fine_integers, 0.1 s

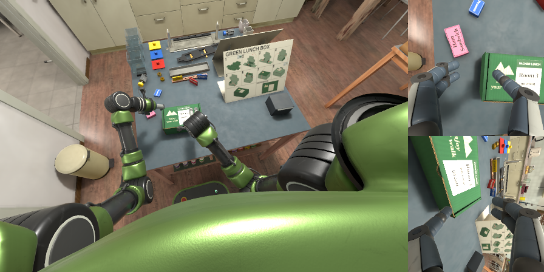R 488 -70 158, 81 -8 -57, 57 -6 82, 72, tips 0 -53 145, 12 36 146, -12 35 146. L 594 128 152, 43 -5 -90, -11 -99 1, 60, tips 0 39 145, 12 -38 147, -12 -38 147. Base. Camera 90 -15 821, 39 -10 -91, -26 -97 0
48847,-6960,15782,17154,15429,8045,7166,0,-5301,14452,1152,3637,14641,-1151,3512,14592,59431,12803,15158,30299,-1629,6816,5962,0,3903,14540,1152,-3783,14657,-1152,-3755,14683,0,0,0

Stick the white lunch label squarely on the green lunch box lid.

45143,-10692,17235,17157,15404,8002,5355,0,-3681,14577,1151,3427,14690,-1152,3484,14604,59620,14618,15357,30204,-1628,7432,5976,0,3844,14530,1151,-3793,14649,-1152,-3815,14631,1,0,-2
